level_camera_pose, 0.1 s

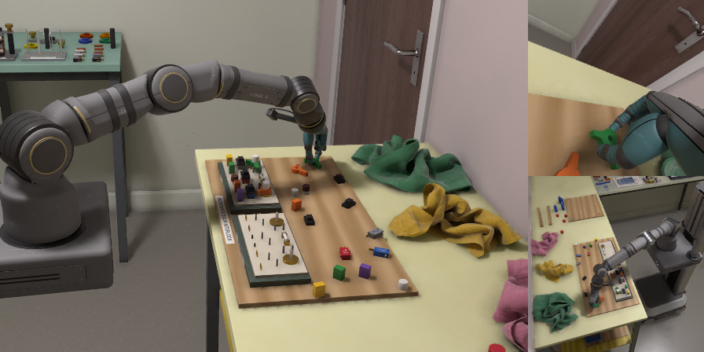R 145 648 1486, 0 100 0, 54 0 84, 9, tips 13 24 104, 14 55 105, 5 37 55. Base. Camera 676, 2 43 90, 100 -4 0
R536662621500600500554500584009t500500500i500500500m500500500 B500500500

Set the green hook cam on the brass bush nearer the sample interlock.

R536655620500600500555500584000t501510497i501491498m500500499
